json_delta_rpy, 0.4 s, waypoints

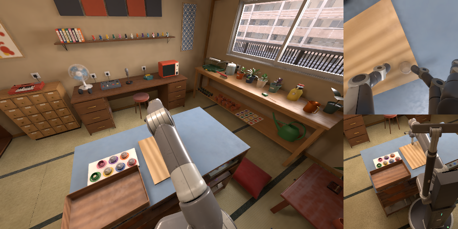R 773 59 90, 2 -1 -100, 97 -26 2, 54, tips 0 -39 176, 30 125 157, 0 37 178, -30 124 157. Base. Camera 24 135 854, 77 -20 -61, -25 -97 0

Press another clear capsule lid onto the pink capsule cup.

{"arm": {"position": {"x": 12.1, "y": -31.8, "z": -6.5}, "rotation": {"roll": -0.1, "pitch": -0.2, "yaw": 0.0}, "grip": 0.36, "thumb": {"thumb_x": 0.0, "thumb_y": 0.5, "thumb_z": 0.0}, "index": {"index_x": 0.0, "index_y": -0.1, "index_z": 0.1}, "middle": {"middle_x": 0.0, "middle_y": -0.5, "middle_z": 0.0}, "ring": {"ring_x": 0.0, "ring_y": -0.6, "ring_z": 0.6}}}
